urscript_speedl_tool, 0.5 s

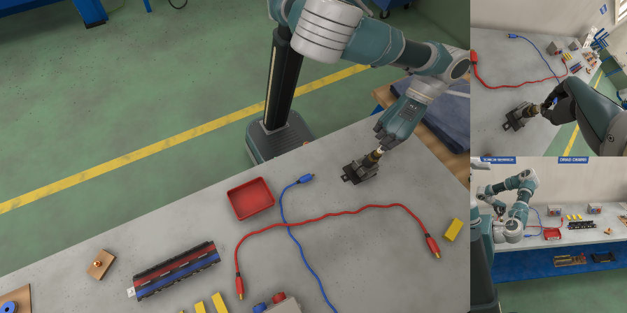R 393 602 340, -1 100 0, -62 -1 -78, 2, tips 17 35 124, 16 58 125, 7 45 63, -10 42 56, -22 41 51. Base. Camera 1608, -3 89 46, 100 3 0

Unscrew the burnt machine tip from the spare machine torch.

speedl(in_tool([0.006, 0.003, 0.001, 0.01, 0.00, -2.04]), a=5)
rq_move(255)
set_thumb([-0.004, -0.001, 0.001])
set_index([0.000, 0.000, 0.000])
set_middle([0.000, 0.000, 0.000])
set_ring([0.000, 0.000, 0.000])
set_little([0.000, 0.000, 0.000])
set_base([0.000, 0.000, 0.000])
